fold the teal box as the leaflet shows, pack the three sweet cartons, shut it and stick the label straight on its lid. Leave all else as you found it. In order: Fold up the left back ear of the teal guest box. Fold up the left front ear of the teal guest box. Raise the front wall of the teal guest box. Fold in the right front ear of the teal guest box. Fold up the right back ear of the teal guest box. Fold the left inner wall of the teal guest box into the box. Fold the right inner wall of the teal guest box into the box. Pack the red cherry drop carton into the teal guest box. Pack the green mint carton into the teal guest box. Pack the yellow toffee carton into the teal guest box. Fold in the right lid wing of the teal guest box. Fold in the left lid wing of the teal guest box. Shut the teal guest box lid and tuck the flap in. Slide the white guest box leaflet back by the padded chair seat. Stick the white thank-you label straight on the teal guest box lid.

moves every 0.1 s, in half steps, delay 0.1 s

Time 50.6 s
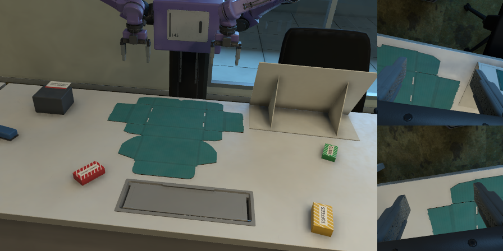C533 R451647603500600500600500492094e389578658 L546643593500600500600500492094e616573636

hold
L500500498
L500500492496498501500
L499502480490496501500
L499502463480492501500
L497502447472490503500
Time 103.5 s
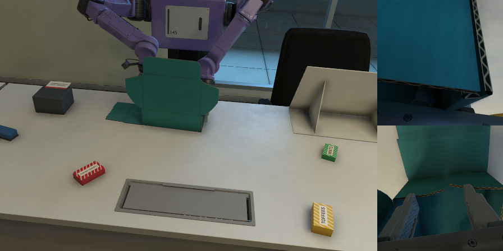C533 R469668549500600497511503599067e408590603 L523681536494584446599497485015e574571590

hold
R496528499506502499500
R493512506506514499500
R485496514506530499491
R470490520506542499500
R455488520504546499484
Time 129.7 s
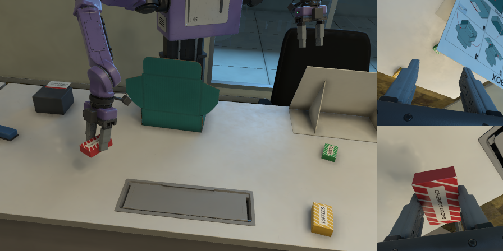C533 R440656462485597479581499441049e424561543 L616602543512594468595498530060e631532640

R569412542502472501500e479460532 L603508556525504508500e530536529
R568412540502474501500 L598508552522504507500e527534524
R569412542502474500500 L567506537516502504500
R569410542502474500500 L536504520
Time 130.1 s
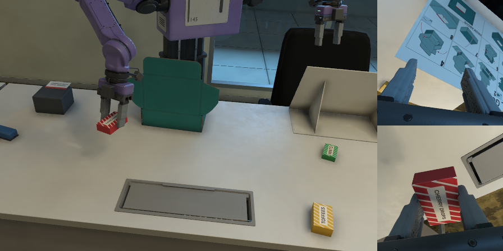C533 R454639471489597476590500457049e420552550 L637604554506598482596499527066e637540647

R567410543502472500500
R562416540502474500500e498470523
R544442528500482500500
hold
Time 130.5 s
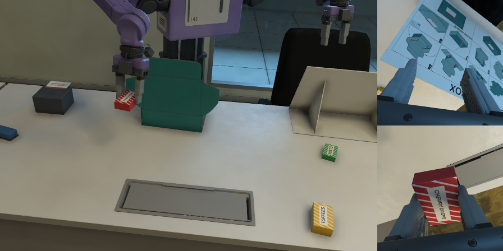C533 R464625477492597475595500470049e419547554 L639604555506599485596499527066e637540647

L500500500
hold
R500500500
B500500499
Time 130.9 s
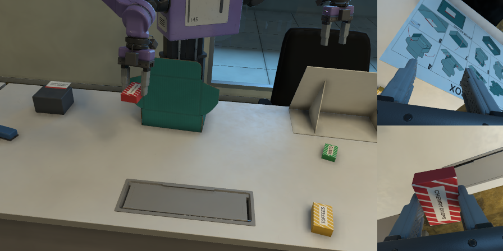C533 R467621479493597475596500474049e419546555 L639604555506599485596498527066e637540647

B500500493
B500500482
B500500468
R496500499 L495498497 B500500456
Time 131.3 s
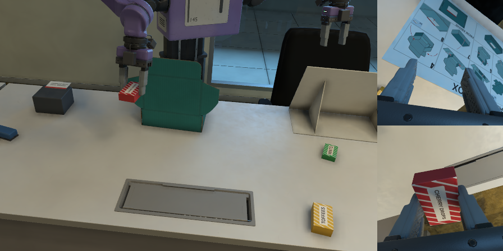C533 R464621480493597475596500472049e417546557 L638604553506599484597498525066e637540645

R494500500 B500500445
B500500436
R496500501 L498500499 B500500429
B500500424
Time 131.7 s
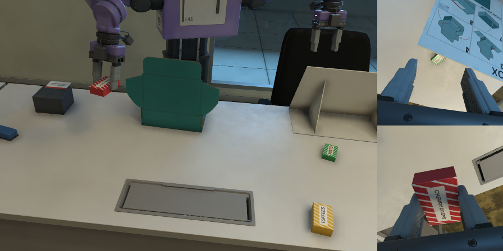C533 R435621491488597477589500455049e402546578 L619604532503599484600498508066e635540619

B500500421
B500500421
B500500423
R500498502 B500500427
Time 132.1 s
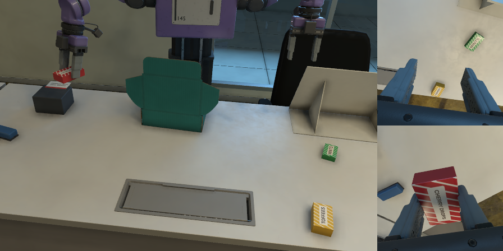C533 R407621510484597480579500438049e393546599 L595604513500599484599498488066e629540598

B500500433
B500500442
R502498500 L502500501 B500500453
B500500464
